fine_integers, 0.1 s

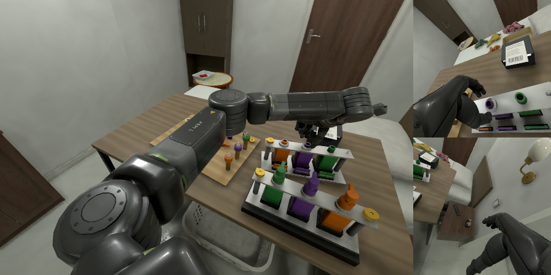R 366 -336 1190, 0 0 -100, 100 0 0, 96, tips 15 -12 123, 21 106 124, 4 106 125, -13 107 122, -28 104 102. L 637 250 991, 0 1 -100, -55 -84 0, 42, tips 15 -18 125, 24 -75 126, 7 -76 125, -10 -41 66, -21 -39 60. Base. Head 54 37. Camera 63 69 1398, 44 65 -62, 81 -59 -3
36566,-33594,119001,-22185,-22176,4,9600,1496,-1206,12306,2111,10565,12424,395,10633,12532,-1254,10669,12163,-2815,10436,10223,63653,25029,99118,-30039,8953,105,4208,1519,-1826,12459,2361,-7491,12584,667,-7577,12509,-1009,-4051,6601,-2101,-3907,5998,0,0,0,9424,6475

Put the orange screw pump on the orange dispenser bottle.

36535,-33611,118994,-22183,-22175,-2,9600,1492,-1200,12307,2112,10562,12425,393,10631,12533,-1256,10665,12164,-2816,10434,10224,60712,26997,101824,-29910,9343,126,4129,1514,-1872,12458,2363,-7459,12584,615,-7496,12511,-1017,-4048,6623,-2068,-3912,6001,0,-4,-3,9418,6475
